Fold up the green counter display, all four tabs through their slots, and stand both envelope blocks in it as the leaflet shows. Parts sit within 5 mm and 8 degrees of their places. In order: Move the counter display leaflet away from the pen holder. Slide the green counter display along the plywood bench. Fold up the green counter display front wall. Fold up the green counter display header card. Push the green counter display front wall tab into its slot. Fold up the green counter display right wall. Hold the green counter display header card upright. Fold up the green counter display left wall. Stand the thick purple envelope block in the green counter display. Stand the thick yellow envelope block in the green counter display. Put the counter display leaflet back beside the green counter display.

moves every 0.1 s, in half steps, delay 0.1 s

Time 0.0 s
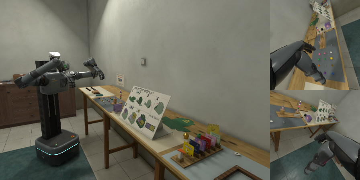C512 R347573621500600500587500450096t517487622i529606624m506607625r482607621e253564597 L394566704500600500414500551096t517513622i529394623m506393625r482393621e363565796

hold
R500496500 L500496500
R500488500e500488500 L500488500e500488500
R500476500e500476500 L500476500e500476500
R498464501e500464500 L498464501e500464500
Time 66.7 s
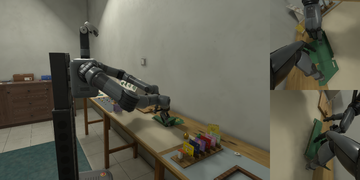C512 R562623532539592496486510598054t517498624i528593626m506544575r487540567e493556444 L555619565500600500435500576057t517504624i528404626m506456574r487460566e467546629

Rm500500497r500500497 L516490508500482500500t500496500i500504500m500500499r500500499e501490502
Rm500500497r500500497 L518492509500480500500t500500499i500501499m500499500r500499500
Rm500500497r500500497 L520496510500478500500t500499499i500502499m500500501
L524500511499478502500t500499499i500502499m500500501r500500501
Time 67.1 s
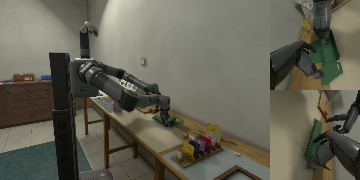C512 R562623532539592496486510599053t517499624i528593626m506544571r487540563e493556444 L557616567500600500425500566050t517499624i528408626m506456574r487460566e467544630

Rm500500497r500500497 L530506512499476502500t500496497i500505496
L534510513500474500500t500495496i500506494
L533514515502472501500t500494493i500505493
Rm500500497r500501498 L535516516501472502500t500495493i500504493
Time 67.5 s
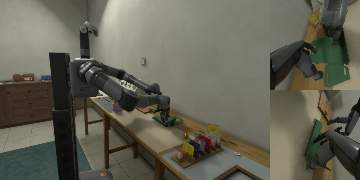C512 R562623532539592496486510599053t517499624i528593626m506544567r487540559e493556444 L563616569500600500414500551044t518495621i527414621m506456575r487460567e468546627

L535514516499474502500t500496493i500504493
L534514513499476502500t500496493i500504493
Rm500501498r500501499 L535512516502474501500t500496494i500504495
L539512517502474501500t500498500i500502500
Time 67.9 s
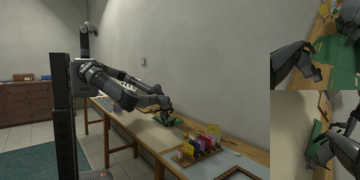C512 R562623532539592496486510599053t517499624i528593626m506544565r487541557e493556444 L569618572498600500406498533034t518489613i527420612m506456575r487460567e471549622

L540516519501472502500t500494500i500505499m500500498r500500498
L540524519501472502500t500495498m500501500r500500501
L540530519501474502500t500497496i500503498m500500501r500500501
L537534518499478502500i500502499m500500501r500500501
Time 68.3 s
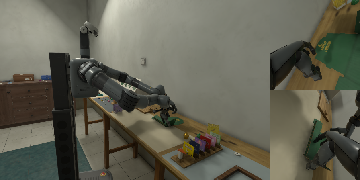C512 R562623532539592496486510599054t517499624i528593626m506545563r487542557e493556444 L577621575496600500401496513026t518483610i527425610m506456574r487460566e474551613

L526534513500486500500t499498499
L516532508502492501500i500502499m500500499r500500499
L509524505t500496500i500505499m500500497r500500497
L506516502t500500499i500501500m500499500r500500499
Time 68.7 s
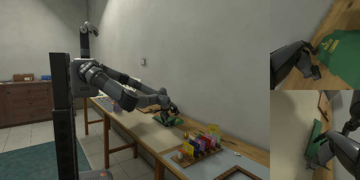C512 R562623532539592496486510599053t517499624i528593626m506545563r487542557e493556444 L582628578495600500400495501023t517481608i526427609m506456575r487460567e477553602

Lt500501500i500499501m500500501r500500501
Lt500501500
hold
hold
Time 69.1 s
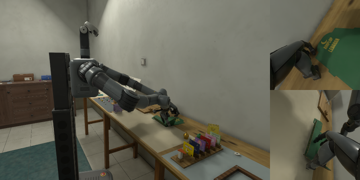C512 R562623532539592496486510599053t517499624i528593626m506545563r487542557e493556444 L582629578495600500400495501022t517481607i526427609m506456575r487460567e477554600

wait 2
L506508502
L508508502
L506506502
Li500499500
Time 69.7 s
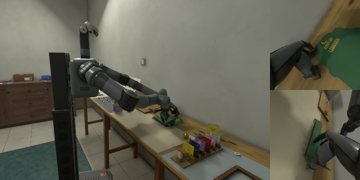C512 R562623532539592496486510599053t517499624i528593626m506545563r487542557e493556444 L583629578495600500400495501022t517481607i526428609m506456575r487460567e477554599

hold
hold
Li500499500e503492505
Li500498501e506484508
Le507480506
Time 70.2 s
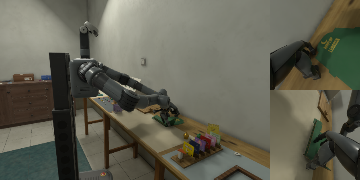C512 R562623532539592496486510599053t517499624i528593626m506545563r487542557e493556444 L583630578495600500400495501022t517481607i526427608m506456575r487460567e478553599

Le508478502
L504504501e508480500
Le504488499
hold
